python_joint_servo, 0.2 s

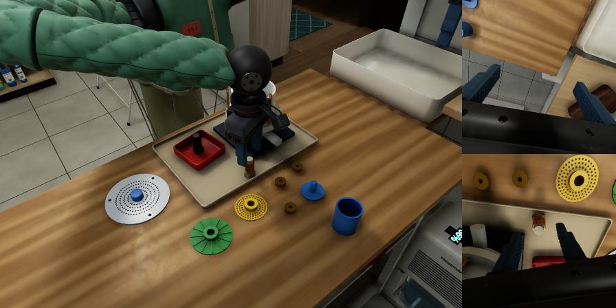R joints -49 128 50 119 -71 74 41, 667 -275 81, -1 1 -100, 25 -97 -1, 51. L joints 119 21 -102 71 116 -98 49, 885 55 322, 0 0 -100, 0 100 0, 110. Torso joints 475. Camera 1071 -658 604, -56 46 -69, 67 75 -5
right.servo_j([-0.856, 2.228, 0.876, 2.072, -1.242, 1.291, 0.708])
right.gripper.move(0.051)
left.servo_j([2.084, 0.374, -1.777, 1.247, 2.017, -1.708, 0.855])
left.gripper.move(0.110)
torso.move(0.475)

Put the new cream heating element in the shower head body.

right.servo_j([-0.859, 2.230, 0.870, 2.075, -1.250, 1.285, 0.721])
left.servo_j([2.083, 0.374, -1.778, 1.245, 2.017, -1.708, 0.854])
